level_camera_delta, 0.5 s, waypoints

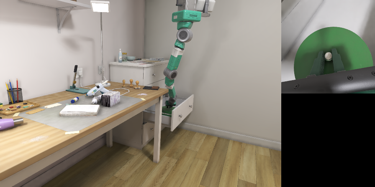R 339 690 2155, -8 69 72, 99 0 11, 20. Base. Camera 1143, 1 24 97, 100 -2 0

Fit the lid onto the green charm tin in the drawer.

R500508499500500500480
